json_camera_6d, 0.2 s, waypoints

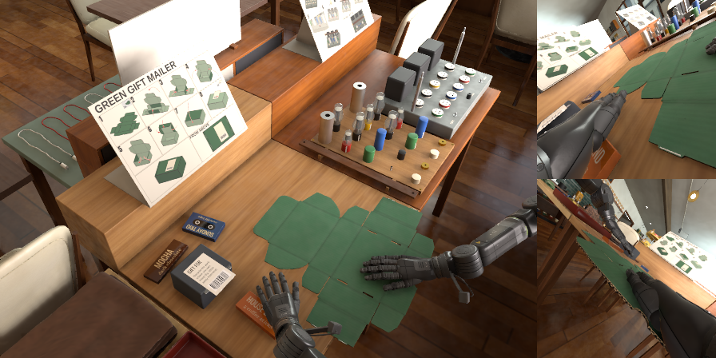R 344 310 1297, -48 60 64, -88 -37 -31, 30, tips 56 104 74, 27 143 97, 4 154 102, -18 144 97, -39 122 87. L 47 353 1201, 2 44 90, 26 87 -43, 29, tips 56 -104 74, 27 -143 97, 4 -153 102, -17 -145 97, -40 -123 85. Base. Camera 1858, 0 -71 -70
{"right": {"position": [0.344, 0.310, 1.297], "rotation": [-0.046, 0.708, -0.705, -0.877, -0.366, -0.310], "gripper": 0.030, "thumb": [0.056, 0.104, 0.074], "index": [0.027, 0.143, 0.097], "middle": [0.004, 0.154, 0.102], "ring": [-0.018, 0.144, 0.097], "little": [-0.039, 0.122, 0.087]}, "left": {"position": [0.047, 0.353, 1.201], "rotation": [0.966, -0.238, 0.096, 0.256, 0.865, -0.431], "gripper": 0.029, "thumb": [0.056, -0.104, 0.074], "index": [0.027, -0.143, 0.097], "middle": [0.004, -0.153, 0.102], "ring": [-0.017, -0.145, 0.097], "little": [-0.040, -0.123, 0.085]}, "base": [0.000, 0.000, 0.000]}

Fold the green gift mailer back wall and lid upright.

{"right": {"position": [0.339, 0.314, 1.305], "rotation": [-0.048, 0.736, -0.675, -0.843, -0.393, -0.369], "gripper": 0.029, "thumb": [0.055, 0.104, 0.074], "index": [0.027, 0.143, 0.097], "middle": [0.004, 0.154, 0.102], "ring": [-0.017, 0.145, 0.097], "little": [-0.040, 0.123, 0.085]}, "left": {"position": [0.046, 0.353, 1.201], "rotation": [0.966, -0.238, 0.097, 0.257, 0.865, -0.430], "gripper": 0.029, "thumb": [0.056, -0.104, 0.074], "index": [0.027, -0.143, 0.097], "middle": [0.004, -0.153, 0.102], "ring": [-0.017, -0.145, 0.097], "little": [-0.040, -0.123, 0.085]}, "base": [0.000, 0.000, 0.000]}
